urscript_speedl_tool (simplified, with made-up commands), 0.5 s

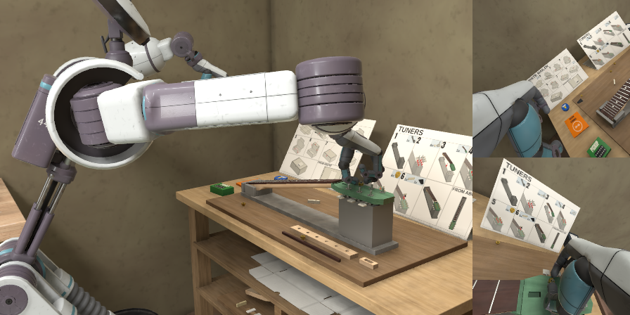R 337 398 1313, -1 100 -2, 99 1 11, 4, tips 24 40 133, 26 76 135, 9 54 92. L -82 213 1880, 1 100 0, -94 1 -35, 42, tips 22 -16 147, 21 -101 148, 9 -55 93. Base. Camera 566, -1 23 97, 100 4 0

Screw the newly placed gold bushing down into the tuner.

right: speedl(in_tool([0.002, 0.005, 0.000, 0.01, -0.01, -1.45]), a=5)
right: rq_move(248)
right: set_thumb([0.001, 0.002, 0.000])
right: set_index([0.000, 0.000, 0.000])
right: set_middle([-0.002, 0.000, 0.001])
left: speedl(in_tool([0.000, 0.000, 0.000, 0.00, 0.00, 0.00]), a=5)
left: rq_move(166)
left: set_thumb([0.000, 0.000, 0.000])
left: set_index([0.000, 0.000, 0.000])
left: set_middle([0.000, 0.000, 0.000])
set_base([0.000, 0.000, 0.002])
